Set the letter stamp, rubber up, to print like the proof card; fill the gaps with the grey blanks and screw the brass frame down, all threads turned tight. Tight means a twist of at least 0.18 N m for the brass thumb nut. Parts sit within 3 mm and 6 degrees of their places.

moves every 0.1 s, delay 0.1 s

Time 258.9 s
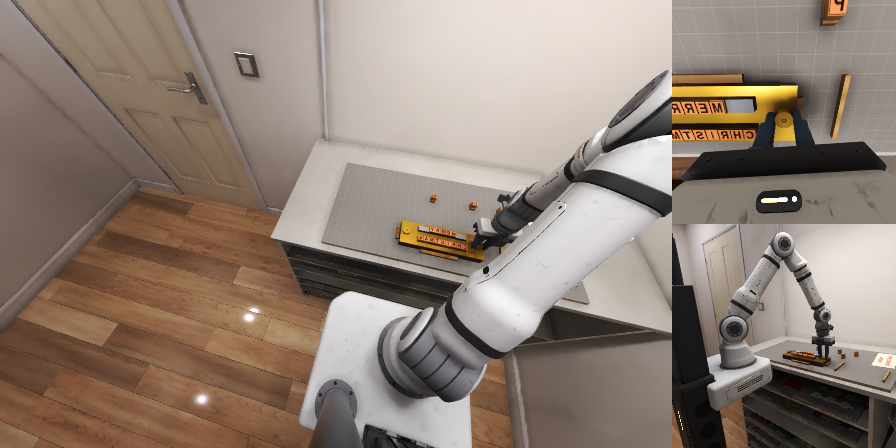C557 R619670335500600500592500461025e586531300

R500500500500557500500
R499500500500557500500
R499500500500557500500
R499500500500557500500
R499500500500557501500
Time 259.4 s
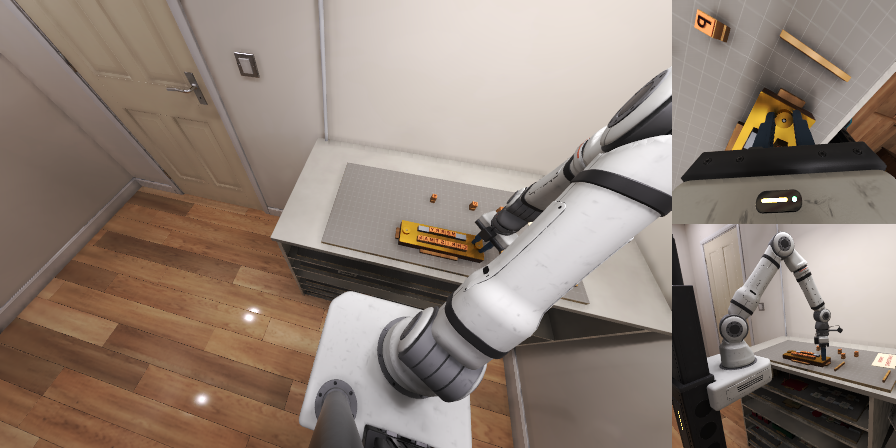C557 R619670335500600500514500401025e586531300

R499500500500557501500
R499500500500558500500
R499500500500558500500
R499500500500557500500
R499500500500557500500
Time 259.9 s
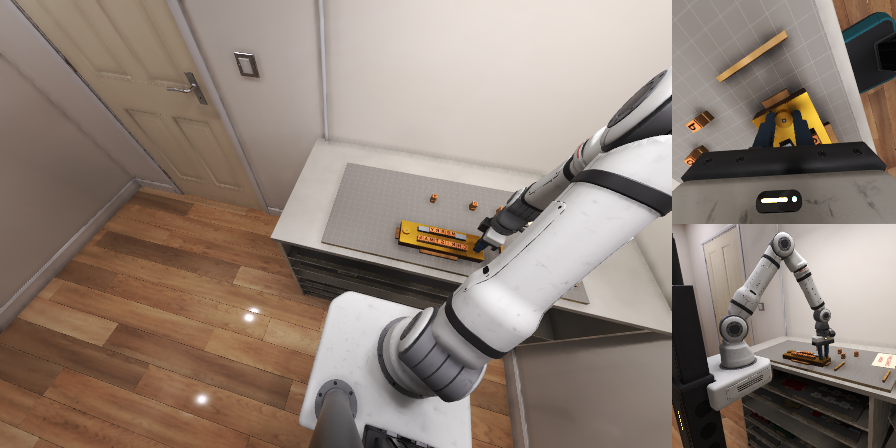C557 R619670335500600500422500438025e586531300

R500500500500557500500
R500500500500556500500
R500500500500549500500
R500500500500539500500
R500500500500522500500
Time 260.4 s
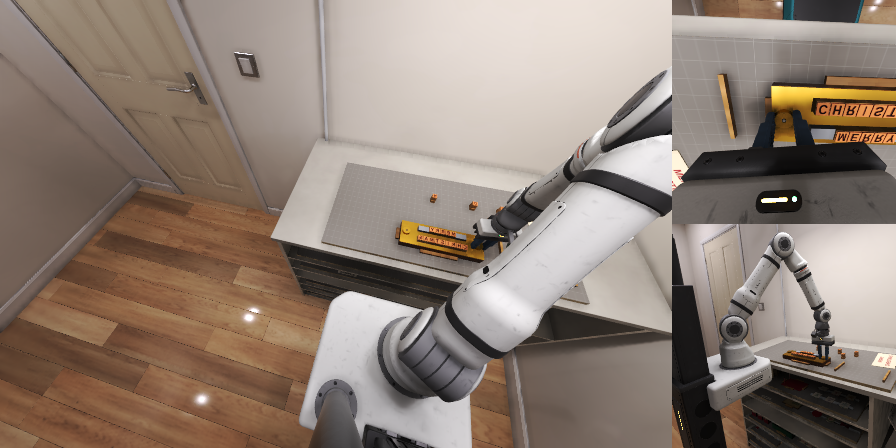C557 R619670334500600500404500528025e586531300

R500500500500508500500
hold
hold
R500500500500500500510
R500500500500497500508
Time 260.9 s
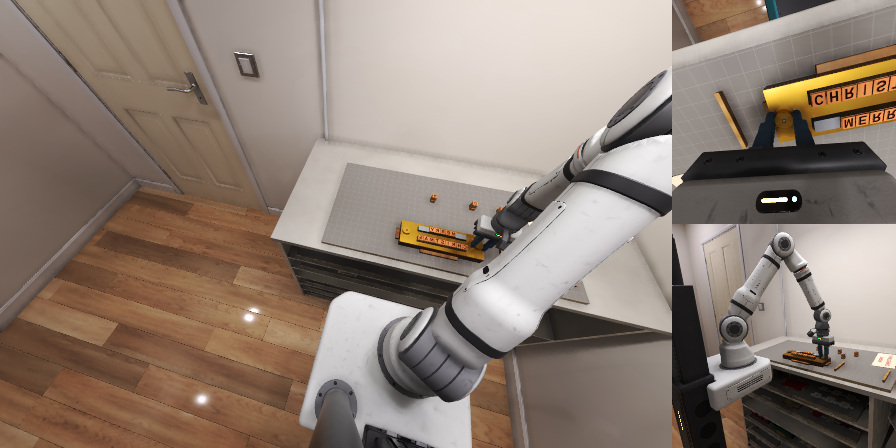C557 R619670335500600500408500540025e586531300

R500500500500485500500
R500500500500471500500
R500500500500457500500
R500500500500447500500
R500500500500443500500
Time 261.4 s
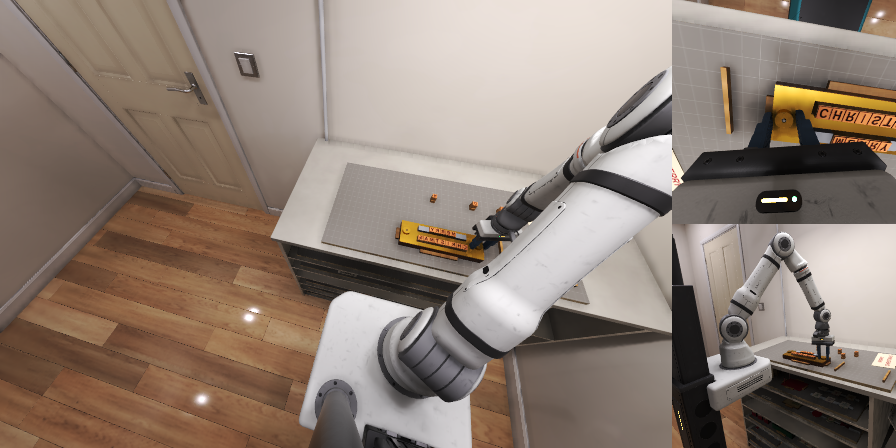C557 R619670335500600500402500483033e586531300

R500500500500442500500
R500500499500442500500
R500500499500443500500
R500500500500443500500
R500500500500442500500
